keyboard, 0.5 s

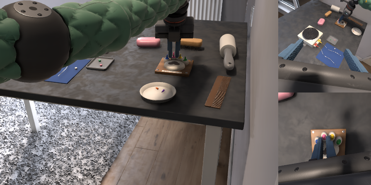R 95 402 922, 3 96 27, 100 0 -10, 10. L -374 174 973, 81 56 17, 15 8 -99, 110. Camera 444, -2 51 86, 100 4 0

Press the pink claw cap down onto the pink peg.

R> r14 w1 k4
